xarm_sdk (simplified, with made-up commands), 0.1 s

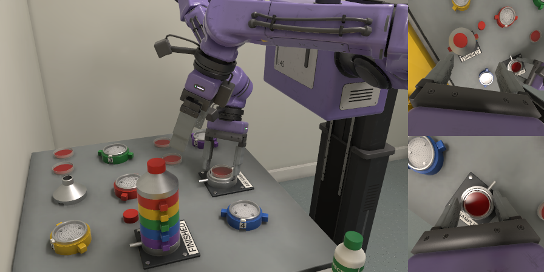R 353 76 847, 24 28 -93, 75 -66 0, 69. L 485 244 1042, 28 -20 -94, -57 -82 0, 88. Base. Camera 654 843 1331, -28 -86 -43, -95 31 0
right.set_servo_cartesian([352.8, 75.6, 847.1, -179.9, -21.8, 48.7])
right.set_gripper_position(625)
left.set_servo_cartesian([485.2, 243.6, 1042.3, 179.9, -20.0, -34.9])
left.set_gripper_position(796)
base.move(0.0, 0.0, 0.0)

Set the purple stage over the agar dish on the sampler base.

right.set_servo_cartesian([352.3, 74.3, 850.1, -179.9, -21.8, 48.7])
left.set_servo_cartesian([485.2, 243.5, 1042.4, 179.9, -20.0, -34.9])
